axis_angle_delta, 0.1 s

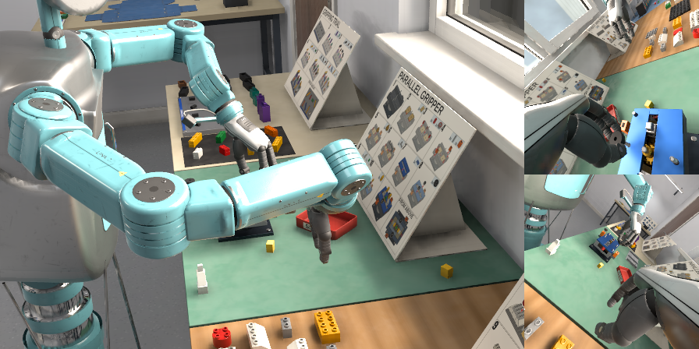R 524 -319 133, 0 0 -100, 2 100 0, 18, tips 15 24 124, 15 70 126, 6 43 74. L 459 35 112, 3 -3 -100, -77 64 -4, 17, tips 16 -30 124, 24 -62 125, 6 -62 125. Base. Camera 305 -1354 773, 11 90 -42, 99 -15 -6

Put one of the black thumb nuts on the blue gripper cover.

right position: 0.0 0.0 0.0; gripper: 1.8; thumb: 0.0 0.0 0.0; index: 0.0 0.0 0.0; middle: 0.0 0.0 0.0
left position: 0.0 -0.2 -0.2; rotation: -0.96 0.09 0.27 0.2; gripper: 0.3; thumb: 0.1 -1.9 -0.6; index: -0.1 0.8 -0.2; middle: 0.0 0.9 -0.3
base: 0.0 0.0 0.0
